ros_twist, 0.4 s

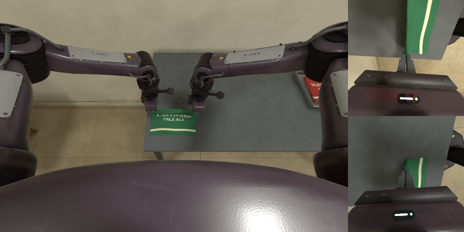R 476 -108 114, 0 0 -100, -100 2 0, 2. L 483 101 114, 0 0 -100, -100 3 0, 2. Base. Head 0 62. Camera 122 0 729, 47 0 -89, 0 -100 0

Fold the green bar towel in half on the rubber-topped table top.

right_twist: {linear: {x: 0.074, y: -0.002, z: -0.066}, angular: {x: 0.00, y: 0.00, z: 0.00}}
right_gripper: {position: 0.000}
left_twist: {linear: {x: 0.073, y: 0.000, z: -0.067}, angular: {x: 0.00, y: 0.00, z: 0.00}}
left_gripper: {position: 0.001}
cmd_vel: {linear: {x: 0.000, y: 0.000}, angular: {z: 0.000}}
head: {pan: 0.00, tilt: 0.00}
